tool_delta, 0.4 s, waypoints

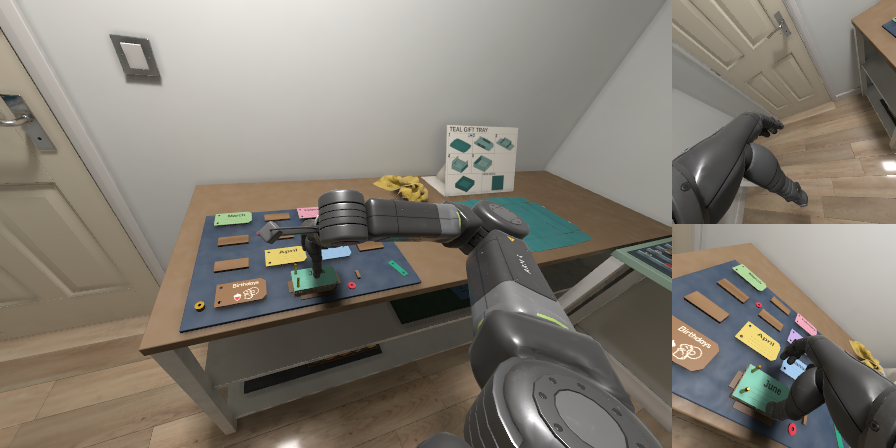R -14 384 357, 1 100 2, -29 -2 96, 69, tips 14 5 124, 24 89 125, 7 89 125, -10 40 64, -22 39 59. L -554 181 -104, 0 100 0, 61 0 -80, 96, tips 15 12 123, 21 -106 124, 4 -106 125, -13 -107 122, -28 -104 102. Base. Head -38 30. Camera 469, 7 61 79, 99 -11 0

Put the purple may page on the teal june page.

R450652521500501500501t500499500i500500500m500500500r500500501l500500500 L500500500500500500500
